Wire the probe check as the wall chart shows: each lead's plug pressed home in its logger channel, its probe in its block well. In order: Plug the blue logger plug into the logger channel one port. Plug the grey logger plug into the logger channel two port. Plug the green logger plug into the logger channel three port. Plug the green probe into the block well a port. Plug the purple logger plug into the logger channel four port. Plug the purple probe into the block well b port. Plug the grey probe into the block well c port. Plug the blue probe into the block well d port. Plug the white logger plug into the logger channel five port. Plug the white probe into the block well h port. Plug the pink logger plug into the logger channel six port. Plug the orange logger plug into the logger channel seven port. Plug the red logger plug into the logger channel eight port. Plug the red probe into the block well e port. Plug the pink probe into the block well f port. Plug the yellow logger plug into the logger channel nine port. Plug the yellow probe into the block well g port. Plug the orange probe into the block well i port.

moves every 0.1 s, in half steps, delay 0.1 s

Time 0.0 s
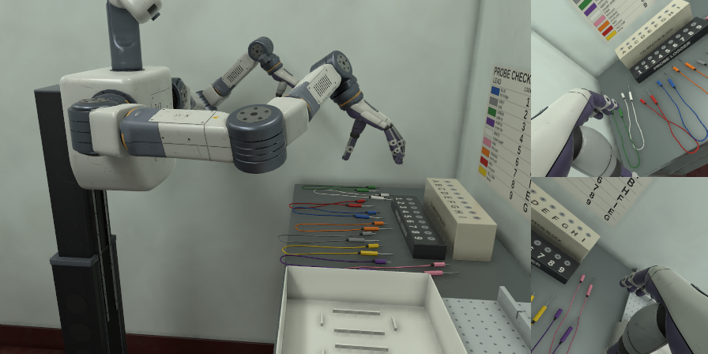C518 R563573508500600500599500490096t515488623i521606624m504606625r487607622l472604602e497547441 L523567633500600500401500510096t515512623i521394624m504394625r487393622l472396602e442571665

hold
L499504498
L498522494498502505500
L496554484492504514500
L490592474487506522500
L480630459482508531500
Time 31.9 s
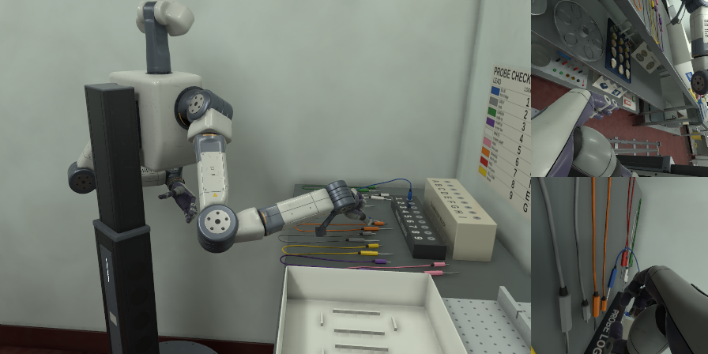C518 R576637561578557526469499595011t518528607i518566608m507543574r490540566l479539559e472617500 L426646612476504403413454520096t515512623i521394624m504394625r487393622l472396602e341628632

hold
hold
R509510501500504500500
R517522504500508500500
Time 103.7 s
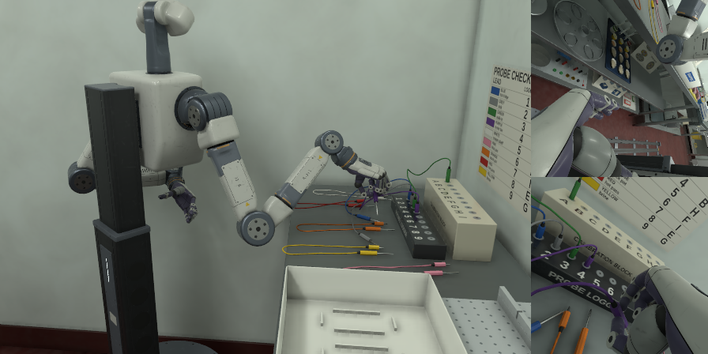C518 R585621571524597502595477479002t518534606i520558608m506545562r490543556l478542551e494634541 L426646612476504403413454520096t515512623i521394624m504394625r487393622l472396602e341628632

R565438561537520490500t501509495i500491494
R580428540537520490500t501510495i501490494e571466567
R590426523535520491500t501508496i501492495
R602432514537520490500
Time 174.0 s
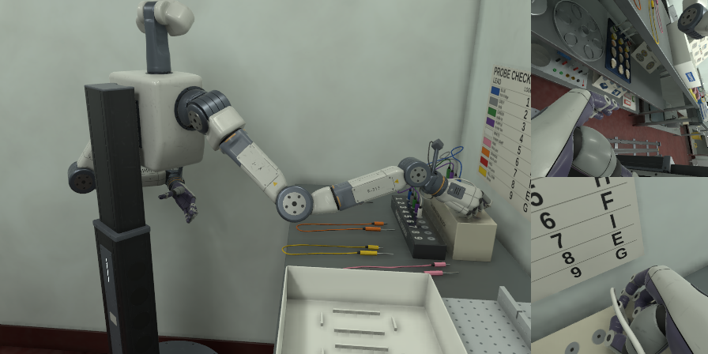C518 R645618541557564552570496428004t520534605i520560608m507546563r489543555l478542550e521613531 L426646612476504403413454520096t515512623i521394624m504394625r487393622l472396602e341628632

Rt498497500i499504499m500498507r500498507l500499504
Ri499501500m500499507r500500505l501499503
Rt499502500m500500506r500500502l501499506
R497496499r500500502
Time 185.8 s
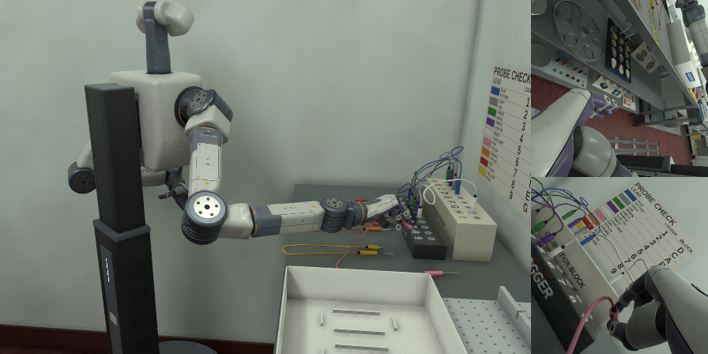C518 R594626529577564502559428536001t515537623i516561625m507545565r490542558l478541553e466606491 L426646612476504403413454520096t515512623i521394624m504394625r487393622l472396602e341628632

R499486546553534520500t501505499i500496499e521526522
R504484543552534523500t501506498i500494498
R513482540553532525500t501505499i500496499
R525480535551532525500t501507498i501494498
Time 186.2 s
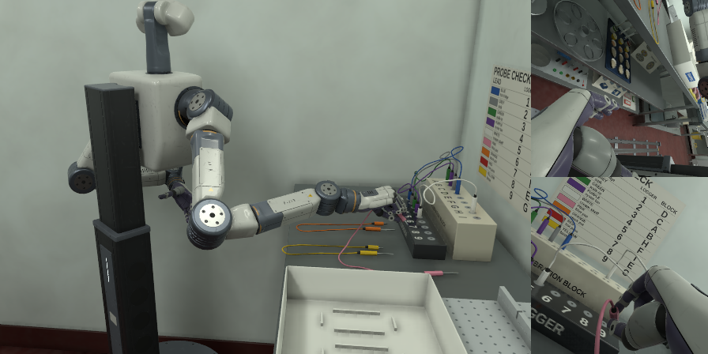C518 R593623539569572510572431495001t515537624i516560625m506545564r490542557l478541552e469612495 L426646612476504403413454520096t515512623i521394624m504394625r487393622l472396602e341628632

R537480533551532527500t501505499i501496499
R544478530550532530500t501505498m500500501
R548482529547532533500e597504539
R548488529545532534500t501506498i500495498e600498542
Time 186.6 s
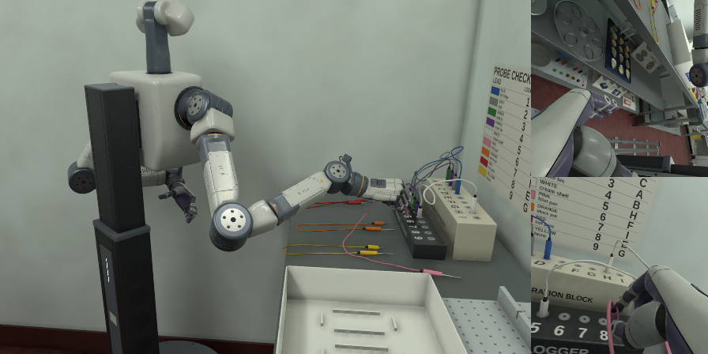C518 R599620546559578522578453459001t515537624i516561625m506545564r490542557l478541552e482617502 L426646612476504403413454520096t515512623i521394624m504394625r487393622l472396602e341628632

R548498529542530535500t501507498i500493498m500500499e595494545
R543508526538526532500t501505499r500501499
R536516520530520527500t500506498i501492498l500501499
R526524516521516520500t500505498i501493498
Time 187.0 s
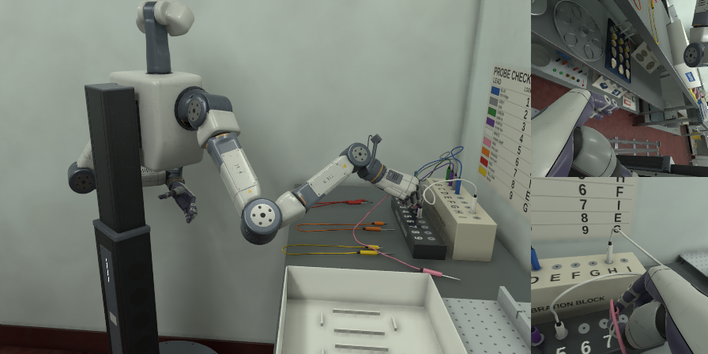C518 R607619552546582535574486435001t515537623i516560625m506545564r490543557l478541552e500616511 L426646612476503403413454520096t515512623i521394624m504394625r487393622l472396602e341628632

R514526508511510513500t501504499i501495499l501500500
R505522502m500500501r500499501l501499501
R500514500
Rt501505499
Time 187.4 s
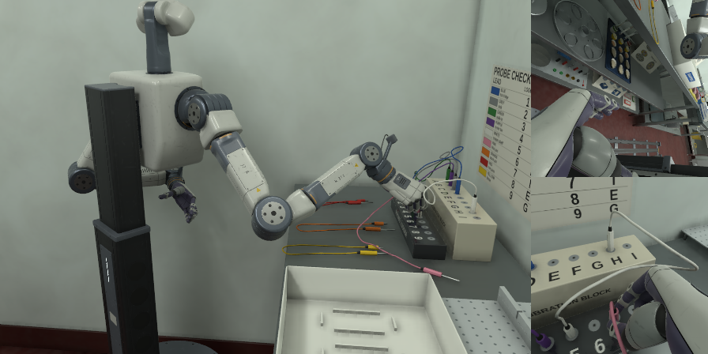C518 R610624554541582540570500428002t515536624i516560625m506545563r490543556l478541551e505617516 L426646612476503403413454520096t515512623i521394624m504394625r487393622l472396602e341628632

R500502500
hold
hold
R507502506
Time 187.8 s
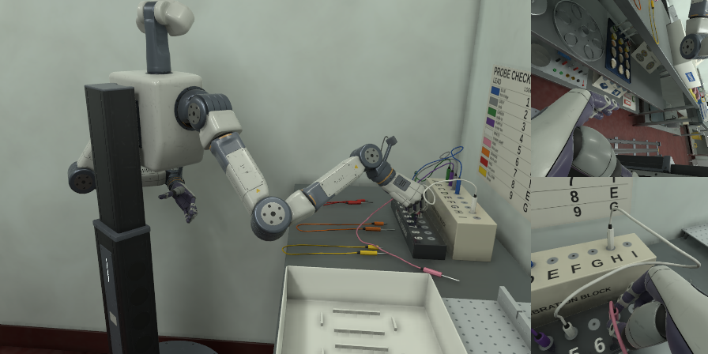C518 R610625554541582540570500428001t515536624i516560625m506545564r490542557l478541552e505617516 L426646612476504403413454520096t515512623i521394624m504394625r487393622l472396602e341628632

R512506515
R522514524499500498500
R529518530
R528518528499500496500e521500520
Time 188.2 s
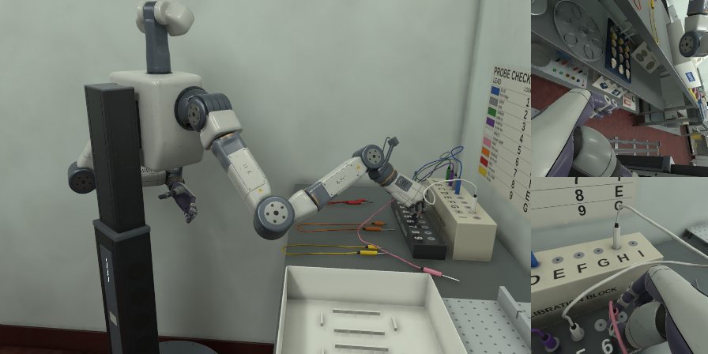C518 R613626557541582539570499428001t515536624i516560625m506545564r490542557l478541552e506617518 L426646612476504403413454520096t515512623i521394624m504394625r487393622l472396602e341628632

R520512522e516498513
R509512512
R504510505
R500512500
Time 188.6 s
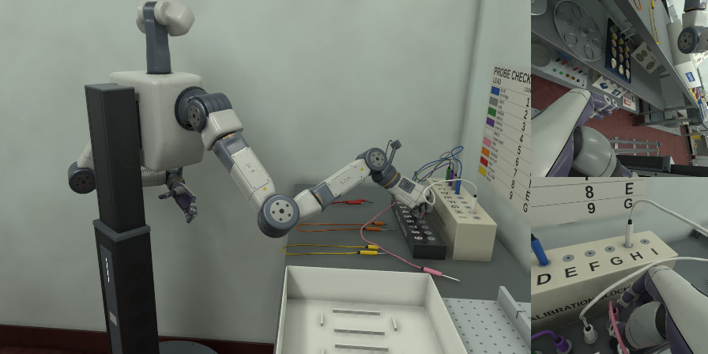C518 R617629561543582539570498428001t515536624i516560625m506545564r490542557l478541552e509617521 L426646612476504403413454520096t515512623i521394624m504394625r487393622l472396602e341628632

R500512500
R500514500
R500512500
R500512500
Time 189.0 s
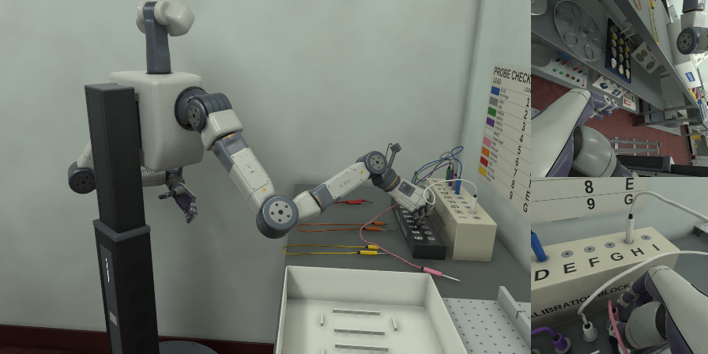C518 R617631561543582539570498428001t515536624i516560625m506545564r490542557l478541552e509618522 L426646612476504403413454520096t515512623i521394624m504394625r487393622l472396602e341628632

R500512500t500506498i500493498m500500501l500500501
R500512500t500508498i501492498
Rt500509497i501491497m500500499r500501499l500501500
Rt501510497i502490497l500501499
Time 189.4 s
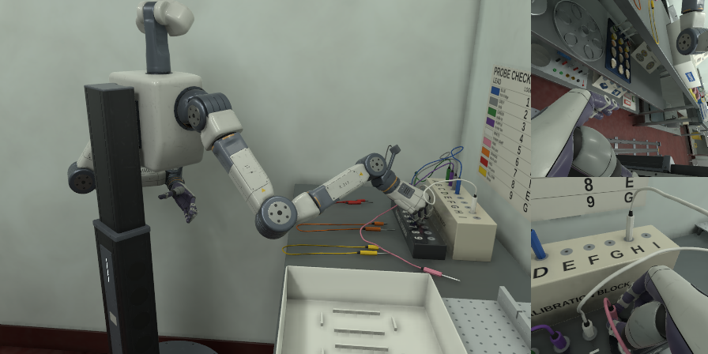C518 R617632561543581539570498428000t516537624i516559625m506544565r490542557l478541553e508619522 L426646612476504403413454520096t515512623i521394624m504394625r487393622l472396602e341628632

Rt501511496i502488496
Rt500513496i502487496
hold
R500510500
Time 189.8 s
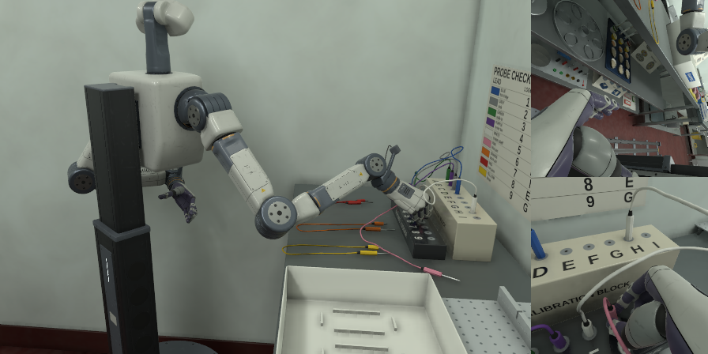C518 R617632561543581539570498428000t516537624i516559625m506545563r490543556l478542551e508619522 L426646612476504403413454520096t515512623i521394624m504394625r487393622l472396602e341628632

R500512500i502487495
hold
hold
hold
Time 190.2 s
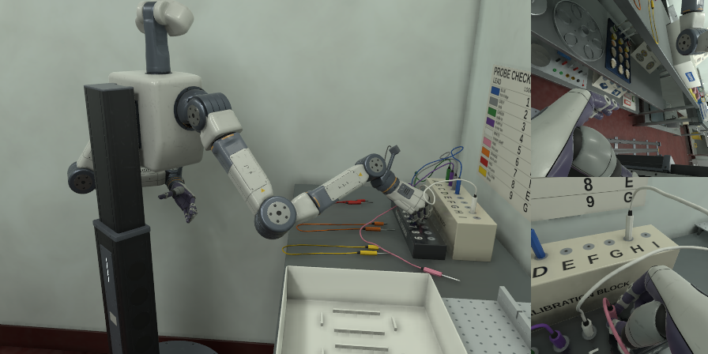C518 R616633561543581539570497428000t516537624i516558625m506545563r490543556l478542551e508619522 L426646612476504403413454520096t515512623i521394624m504394625r487393622l472396602e341628632

R502500499
R500490500
R502480499
R503474501t501511496i502490496m500501499r499500499l500500499
R500478500t501506498i501494498
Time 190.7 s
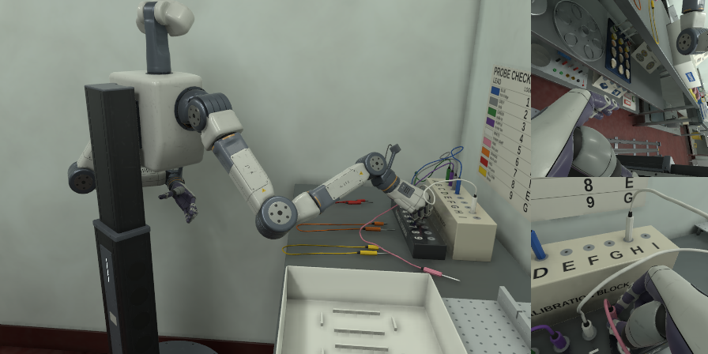C518 R617631561542582539570498428000t515537624i516558625m506545563r490543556l478542551e508619522 L426646612476504403413454520096t515512623i521394624m504394625r487393622l472396602e341628632

Rt501505499i501496499m500500501r499500500l501500500
Rr500500501l501499501
Rt501505498m500499502
Rt501506498i501493498r500499501
